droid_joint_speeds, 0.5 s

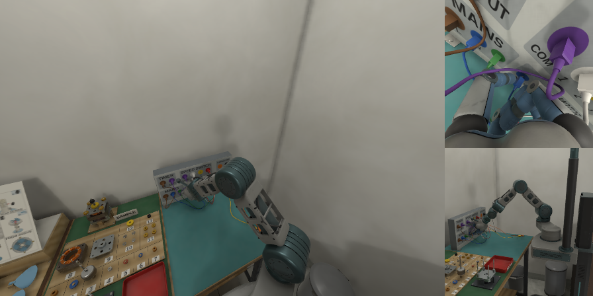R joints 58 -87 37 104 21 -2 114, 687 28 82, 71 -1 -70, -1 -100 0, 22, tips 0 -22 157, -23 0 94, 0 18 157, 17 0 122. Torso joints 588. Base. Camera 22 126 762, 79 -35 -51, -41 -91 0

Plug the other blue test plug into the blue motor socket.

[0.04, -0.06, -0.03, 0.09, -0.02, -0.07, -0.01, 0.86, 0.000, 0.000, 0.000, 0.000, 0.000, 0.000, 0.000, 0.000, 0.000, 0.000, 0.000, 0.000, 0.000, 0.000, 0.000, 0.000]
